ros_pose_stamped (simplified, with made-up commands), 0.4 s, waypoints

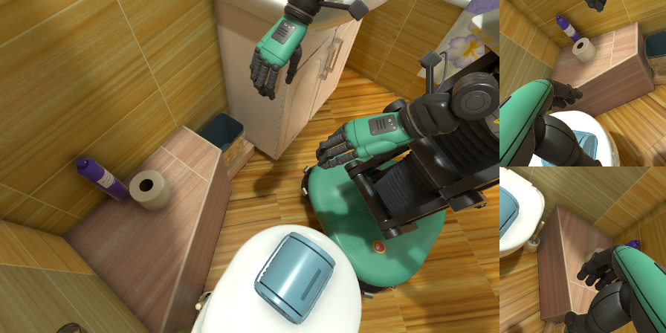R 366 -242 793, -2 2 -100, 91 42 -1, 46, tips 15 16 124, 21 77 126, 4 77 125, -12 77 122, -27 80 109. L 282 -48 758, 0 1 -100, -92 38 0, 96, tips 15 12 123, 21 -106 124, 4 -106 125, -13 -107 122, -28 -104 102. Camera 556 139 1225, -12 -43 -89, -95 32 -2
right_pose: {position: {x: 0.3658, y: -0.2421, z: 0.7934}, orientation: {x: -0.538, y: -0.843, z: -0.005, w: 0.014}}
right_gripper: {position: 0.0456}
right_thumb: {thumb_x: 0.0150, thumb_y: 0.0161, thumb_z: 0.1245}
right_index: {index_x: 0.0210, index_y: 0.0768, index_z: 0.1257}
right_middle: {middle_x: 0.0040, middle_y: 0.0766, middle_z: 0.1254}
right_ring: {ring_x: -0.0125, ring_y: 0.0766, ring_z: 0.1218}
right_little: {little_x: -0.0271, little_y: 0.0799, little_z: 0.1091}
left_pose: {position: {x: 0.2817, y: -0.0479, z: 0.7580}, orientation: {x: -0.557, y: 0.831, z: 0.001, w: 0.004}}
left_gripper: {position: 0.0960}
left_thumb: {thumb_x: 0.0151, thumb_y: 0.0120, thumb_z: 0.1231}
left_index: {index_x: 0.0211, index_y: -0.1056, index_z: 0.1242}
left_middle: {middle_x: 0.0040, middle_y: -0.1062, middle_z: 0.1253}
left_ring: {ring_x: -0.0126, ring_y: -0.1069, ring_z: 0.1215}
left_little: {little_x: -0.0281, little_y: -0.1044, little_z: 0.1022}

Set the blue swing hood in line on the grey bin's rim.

right_pose: {position: {x: 0.4261, y: -0.1732, z: 0.7931}, orientation: {x: -0.401, y: -0.916, z: -0.019, w: 0.023}}
right_gripper: {position: 0.0286}
right_thumb: {thumb_x: 0.0150, thumb_y: 0.0218, thumb_z: 0.1235}
right_index: {index_x: 0.0210, index_y: 0.0672, index_z: 0.1257}
right_middle: {middle_x: 0.0040, middle_y: 0.0677, middle_z: 0.1255}
right_ring: {ring_x: -0.0125, ring_y: 0.0661, ring_z: 0.1218}
right_little: {little_x: -0.0273, little_y: 0.0676, little_z: 0.1092}
left_pose: {position: {x: 0.2797, y: -0.0469, z: 0.7577}, orientation: {x: -0.531, y: 0.847, z: 0.001, w: 0.004}}
